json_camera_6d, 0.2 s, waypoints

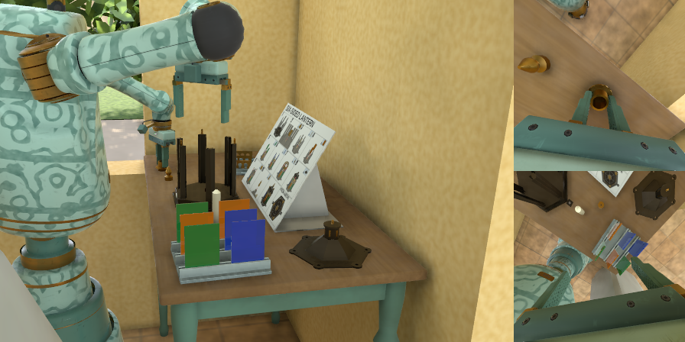R -124 -127 1195, -2 96 29, 89 15 -43, 110. L -332 -30 1869, -3 96 29, -61 -25 75, 29. Base. Camera 1336, 2 -96 -29
{"right": {"position": [-0.124, -0.127, 1.195], "rotation": [0.459, -0.250, 0.852, 0.888, 0.149, -0.435], "gripper": 0.110}, "left": {"position": [-0.332, -0.030, 1.869], "rotation": [-0.790, 0.155, -0.593, -0.612, -0.250, 0.750], "gripper": 0.029}, "base": [0.000, 0.000, 0.000]}

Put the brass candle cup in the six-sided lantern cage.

{"right": {"position": [-0.124, -0.127, 1.195], "rotation": [0.459, -0.250, 0.852, 0.888, 0.149, -0.434], "gripper": 0.110}, "left": {"position": [-0.332, -0.030, 1.869], "rotation": [-0.791, 0.156, -0.592, -0.612, -0.250, 0.751], "gripper": 0.000}, "base": [0.000, 0.000, 0.000]}
